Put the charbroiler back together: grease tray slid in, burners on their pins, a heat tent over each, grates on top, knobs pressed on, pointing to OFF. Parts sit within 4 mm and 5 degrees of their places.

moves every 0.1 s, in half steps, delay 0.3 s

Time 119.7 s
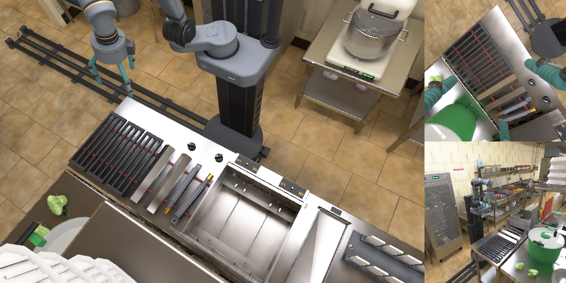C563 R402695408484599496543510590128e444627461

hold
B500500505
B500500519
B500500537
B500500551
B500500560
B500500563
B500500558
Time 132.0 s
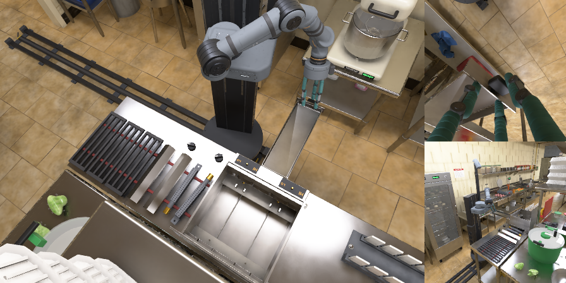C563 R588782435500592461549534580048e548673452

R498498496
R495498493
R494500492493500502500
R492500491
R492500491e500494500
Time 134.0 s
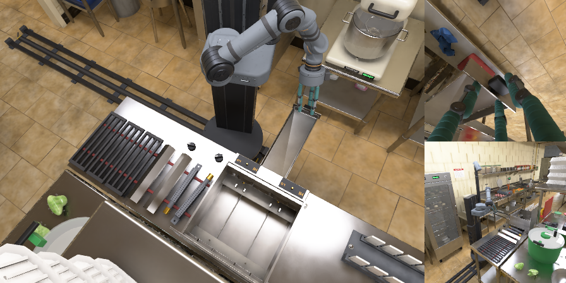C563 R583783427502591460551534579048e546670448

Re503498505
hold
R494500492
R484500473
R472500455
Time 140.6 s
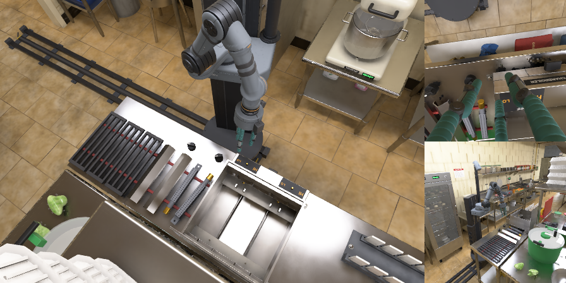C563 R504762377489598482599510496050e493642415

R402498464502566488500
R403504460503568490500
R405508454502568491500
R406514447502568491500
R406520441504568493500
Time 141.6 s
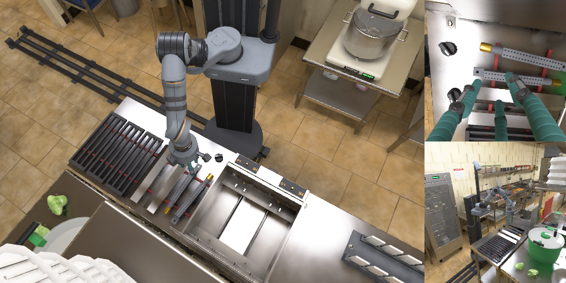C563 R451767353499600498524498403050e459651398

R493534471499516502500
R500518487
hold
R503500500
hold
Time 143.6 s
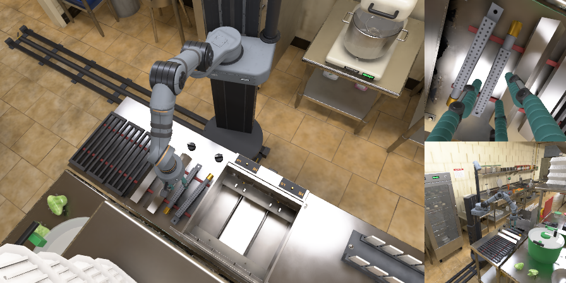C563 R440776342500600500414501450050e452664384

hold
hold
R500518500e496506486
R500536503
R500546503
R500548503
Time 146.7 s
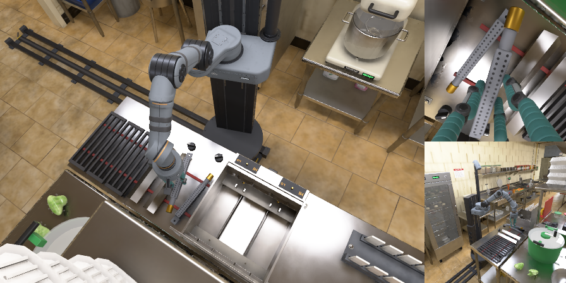C563 R441766342500600500432500427038e453658386

R523420483500426500500
R531428479498426499500
R540438474498426499500
R546446468500428500500
R555460463500428500500
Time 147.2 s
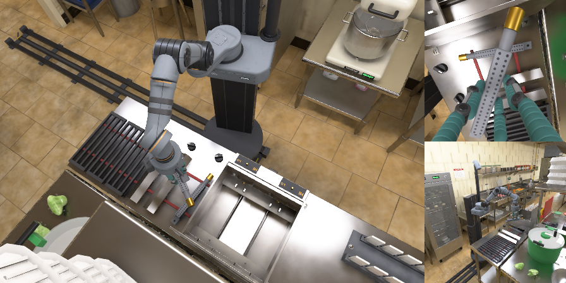C563 R446743338500600500496500400038e457650392

R561476460500428500500
R563488459500426500500
R563498459500426500500
R565508458498428499500
R566516459498428499500
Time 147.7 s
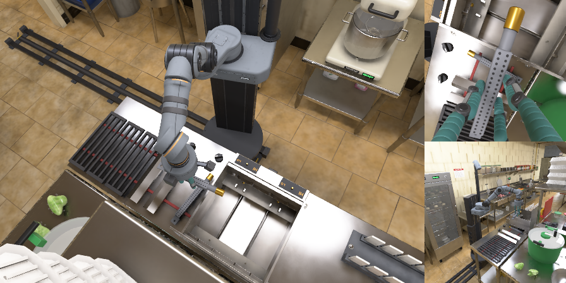C563 R460732329500600500561500421038e466651387

R566524459500426500500
R563532459500426500500
R562544461500428500500
R555554463498430499500
R542566473498432499500
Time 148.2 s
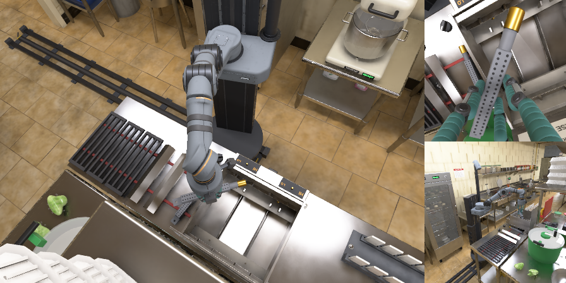C563 R478737317500600500598500480038e477660377

R528572482498440499500
R515560492500458500500e505540488
R504542498500476500500e497528495
R499518502498490499500e494510498
R499502502e497500497
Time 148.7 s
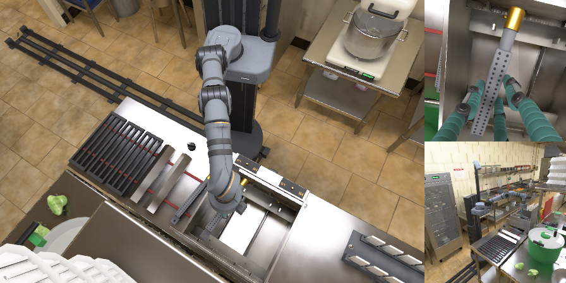C563 R489753309500600500593500537038e486673367

R499496502500500500500
hold
hold
hold
hold
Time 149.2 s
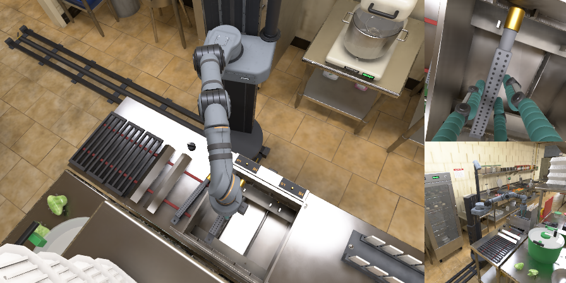C563 R490759309500600500588500547038e485677367

R499494504
hold
R499496502
hold
hold
R499514502e498498496
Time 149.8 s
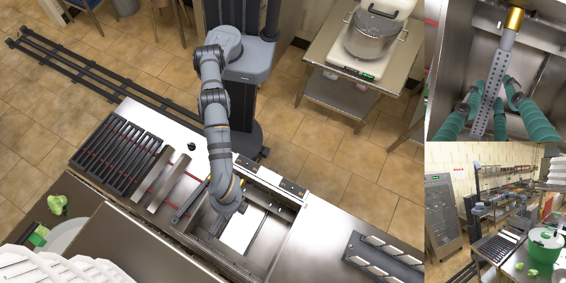C563 R490759309500600500588500547038e485676367

R497532503
R497542503
R499542502
R502530501
R502524501
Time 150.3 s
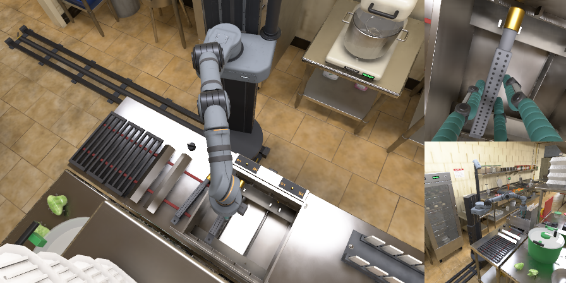C563 R489764309500600500588500547038e485677366

R502518501
R500516500
R502508501501500498500
hold
hold
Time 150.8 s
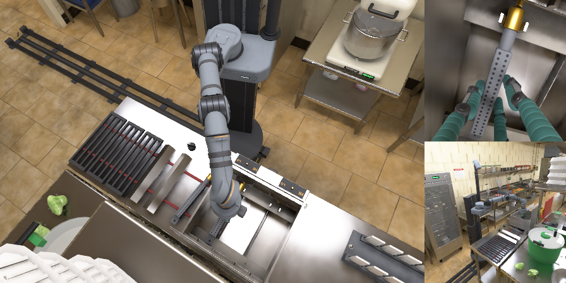C563 R489772309500600500588500547038e484682365

R499502502502500501511
hold
hold
R500500500
hold
hold
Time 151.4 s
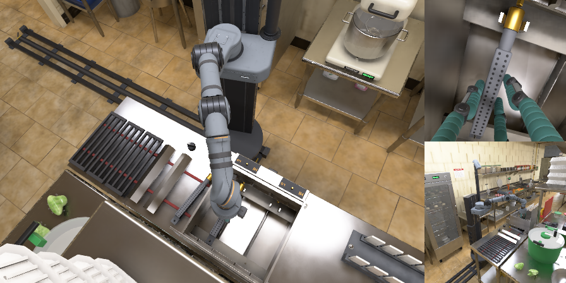C563 R489773309500600500588500547043e485683365

hold
hold
R500478500
R499456502500498500500
R496434502496490502500
R490420505492478506500
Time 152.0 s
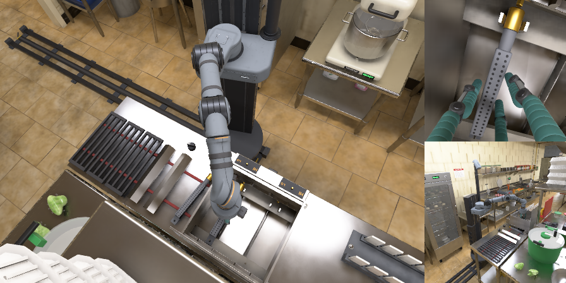C563 R489773309500600501588500547050e485683365

R473408514486462514500
R454404526482450519500
R432416540481444523500
R417440548482442527500
R410474550485440530500e448448592
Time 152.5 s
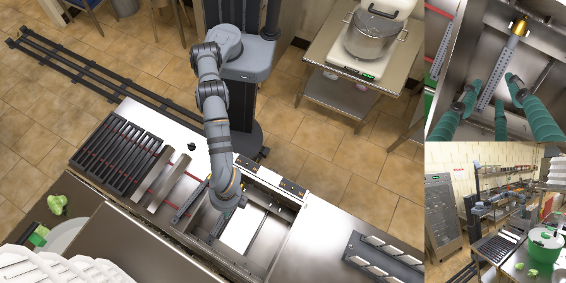C563 R487755310495600493579508561050e483668372

R407504547487442534500
R413538541489444538500
R426562534490446539500
R444588523493448542500
R458602512493450542500
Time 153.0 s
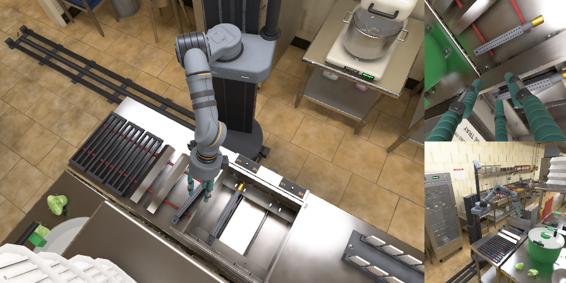C563 R464742323479593469530537588050e471649398

R476602503495458537500
R487590497495468530500
R494568492496480523500
R495546493497488513500
R498524496
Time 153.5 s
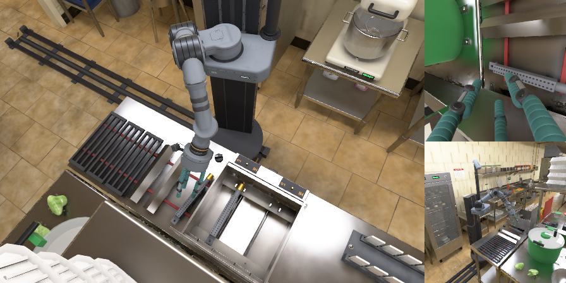C563 R450765329466579450472542586050e468663404

R498508499499500502500
R498500499
hold
hold
hold
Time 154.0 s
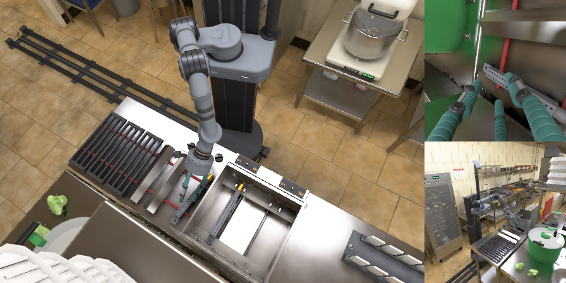C563 R449776328462574445457539581050e470675403

hold
R500500497
hold
hold
hold
R501518496
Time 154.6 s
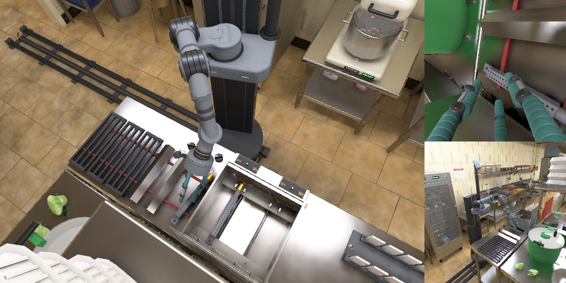C563 R449776327462574445458539582050e469675403

R501536493
R499548492
R501548493
R501542496
R501532498
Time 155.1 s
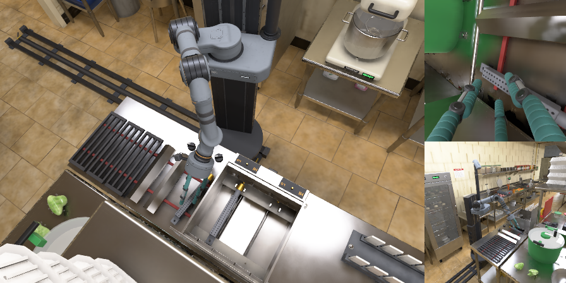C563 R449780327462574445458539582050e470679402

R500518500
hold
hold
R502500501500500500474
hold
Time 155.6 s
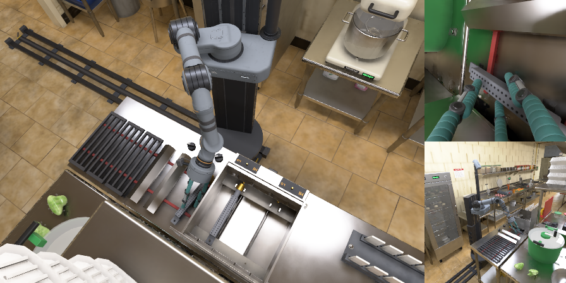C563 R449790325462574445458539582050e470688399

R500500500
hold
hold
hold
hold
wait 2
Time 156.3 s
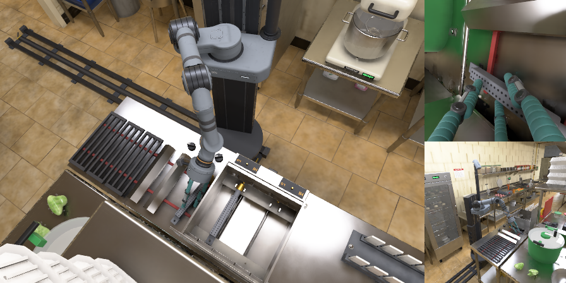C563 R449790326462574445458539582044e470688399

hold
hold
hold
hold
R501502498501498498490
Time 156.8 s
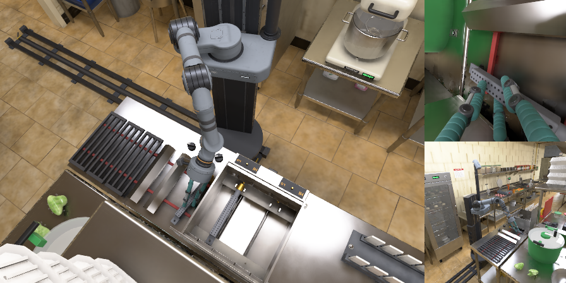C563 R449790326461574445458539582032e470687399

hold
hold
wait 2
R501482498
R501458498
R500430497
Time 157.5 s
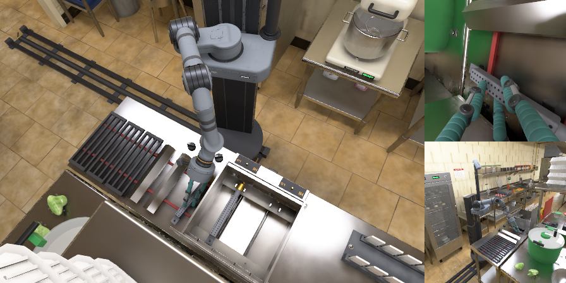C563 R449790326461574445458539582031e470687399

R503412500
R507394495500498500500
R513382490
R526378482500498500500
R538382474499498502500
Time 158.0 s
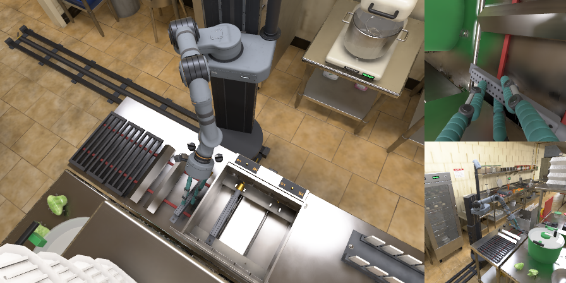C563 R450777325463574444457539581031e470676401

R555394466499496502500
R572408456
R588430446499496502500
R599454440
R603480438499496502500
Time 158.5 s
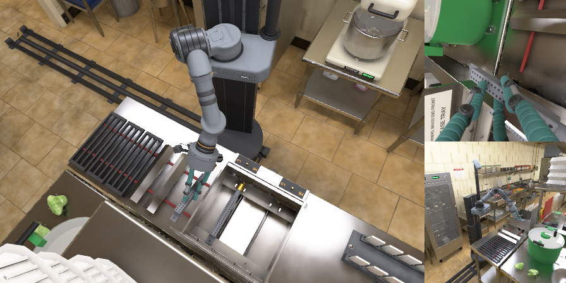C563 R458747320465575443454539580031e472653404

R606500438498494499500
R604516439e567546449
R600528441497496500500
R599542442497494500500
R595548444
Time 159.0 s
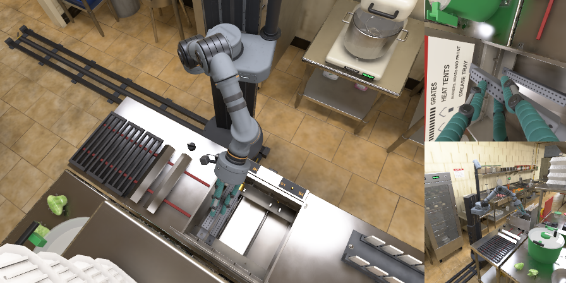C563 R484738304467575442451539578031e488653393

R583552452498496499500
R565550461
R539544476
R519534490
R505518497
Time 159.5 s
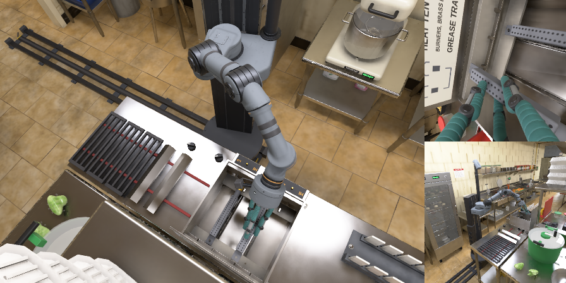C563 R510750288468575441449539577031e508670378

hold
hold
hold
hold
hold
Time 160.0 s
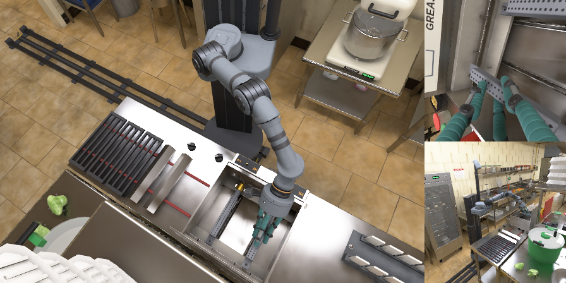C563 R516758284469574440448539576031e513678374

R499506504505500504500
R500516506508500509500
R503526505506500508500
R503532505503502505500
R499532504
R500530503
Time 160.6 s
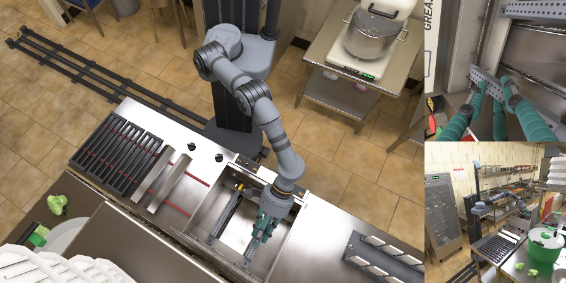C563 R516759284467575442448537577031e515679373

R500524503
R500518503
R502516501
R502514501
R502506501
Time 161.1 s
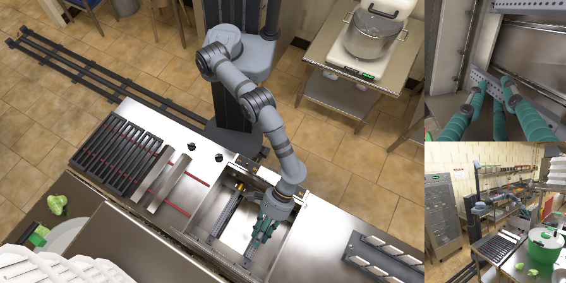C563 R516769285464575444447533578031e517686371

hold
hold
R499500502500500500515
hold
hold
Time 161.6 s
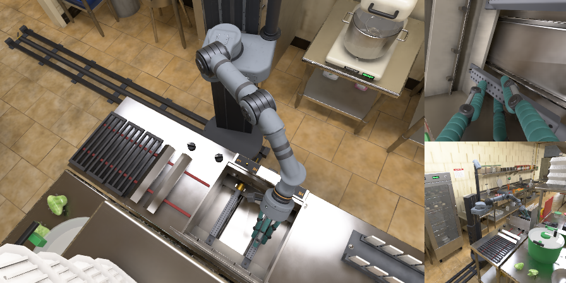C563 R516772285464575444447533578031e518688371

hold
hold
hold
hold
hold
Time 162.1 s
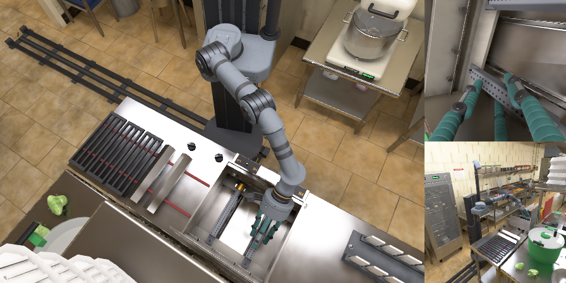C563 R516772285464575444447533578046e518688371

R500478500
R499456502
R492438509
R482428521
R461426543499500502500
R443434564497500503529
R428442578497500503500
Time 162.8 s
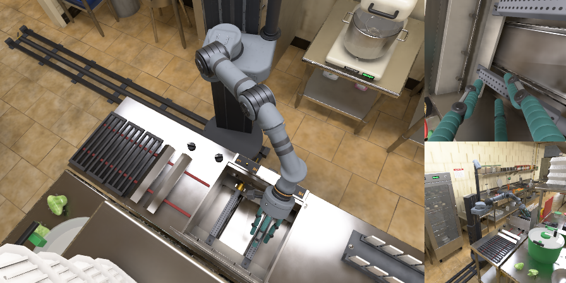C563 R516764286464575444447533578046e516681373

R423450584497502503500
R420460584497502503500
R420468584499502502500
R415474588497502503500
R414480589497502503500
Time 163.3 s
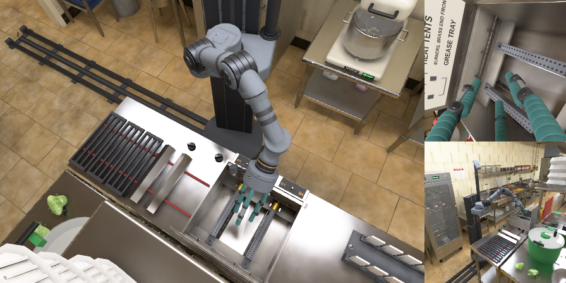C563 R500746304463572441446535576057e502661388

R412488588497502503500
R413494584497502503500
R410502584497502503500e446482570
R407510581497502503500e447488568
R406520580
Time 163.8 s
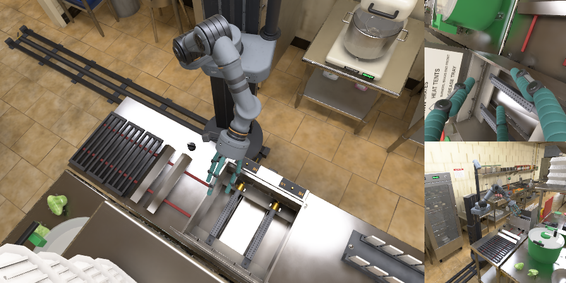C563 R478739328462569438445537575075e485648409

R409532573499502502500
R411548561497502503500
R412564551497500503500
R422582536497500503500
R433594520
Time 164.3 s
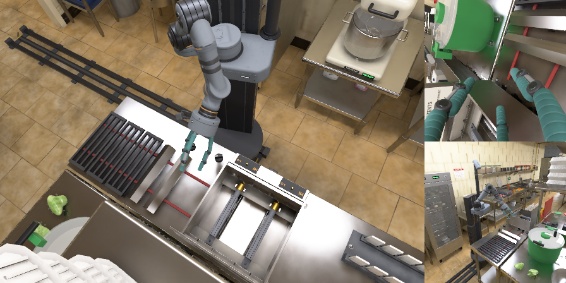C563 R454743350460566436445538574075e472645426

R452592498497500500500
R466584487497500500500
R480564486
R489544488
R496522492
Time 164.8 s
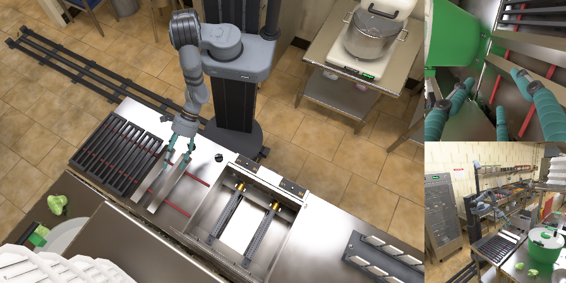C563 R434765358458563435445539574075e464662421

hold
hold
hold
hold
hold
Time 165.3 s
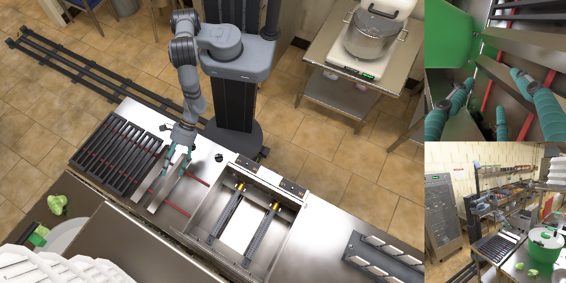C563 R431775355458563435445539573075e462672415

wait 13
R493510486
R484518473
R477526465
R474532462
R482536474
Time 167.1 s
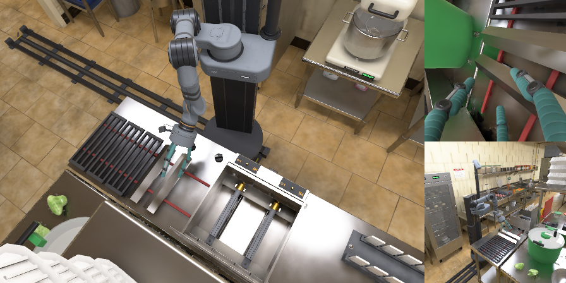C563 R430777353458563434444539573075e461673414

R491536489
R498534499
R500530500
R500518500
hold
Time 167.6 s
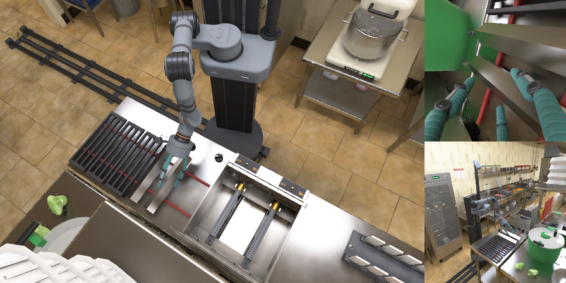C563 R425786347458563435444539573075e457681408

R502500501
R502498501500500500482
hold
hold
hold
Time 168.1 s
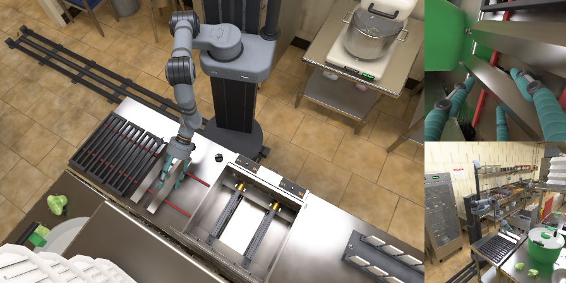C563 R425789347458563434444539573075e457685407

hold
hold
hold
hold
hold
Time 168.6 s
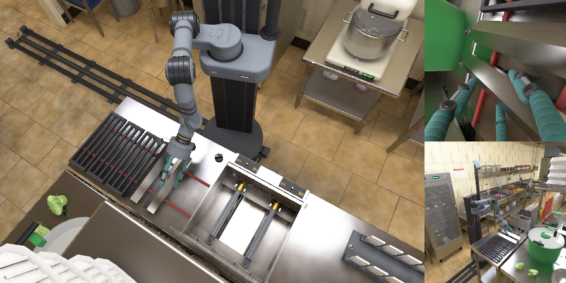C563 R425789347457563435445539574066e457685407

hold
R501478498
R501454498
R503428497
R507410495
R524396484499500502500
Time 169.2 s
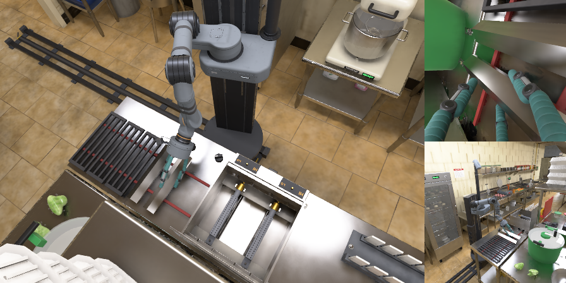C563 R425786347458563435444539573066e457684408

R545390472
R565398461
R577410453
R586424445
R596434440
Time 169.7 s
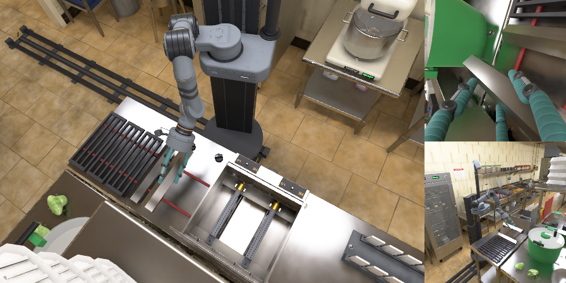C563 R432761343458563435444539574066e460662413

R603444438
R606452438497498500500
R607460436
R606468438
R608476437499498502500
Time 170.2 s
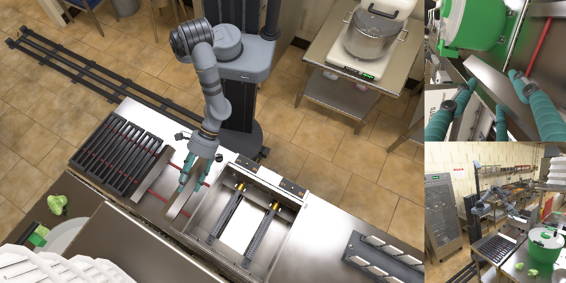C563 R457743327458563435445539574066e474650409

R610480436
R610486436e569530459
R611490437497496500500
R608498437
R606504438
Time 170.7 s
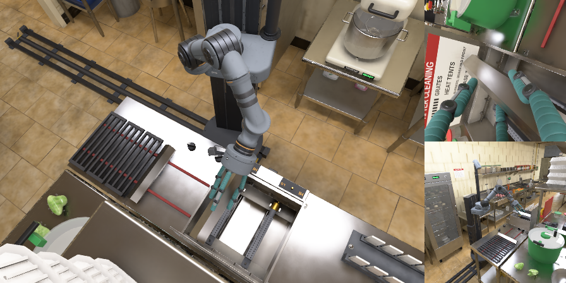C563 R486737309458563435444538574066e492652397

R598516444
R581524454
R549528471
R523528485
R504516495
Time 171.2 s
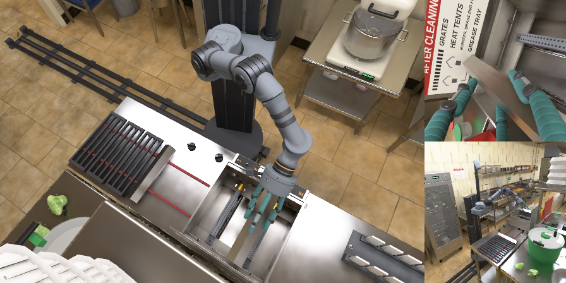C563 R512739293458563435444538574066e514664384

hold
R499498502
hold
hold
hold
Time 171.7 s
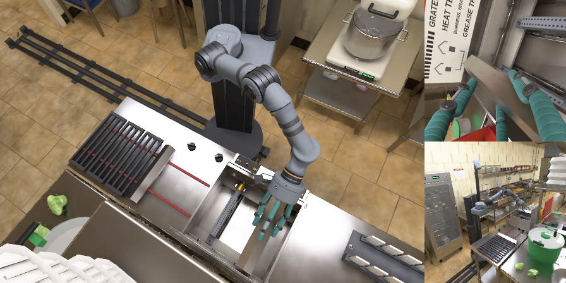C563 R519745289459563434443539572066e520671380

hold
hold
R500496503
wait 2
R497504503503500497500
R497512503508500494500
R494518500507500495500
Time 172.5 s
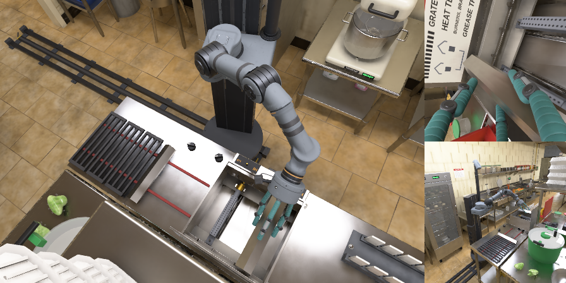C563 R519745289459563434443539572066e520671380

R497522495
R497532497499500502500
R502536501495500503500
R502536504495500503500
R502532504496500502500
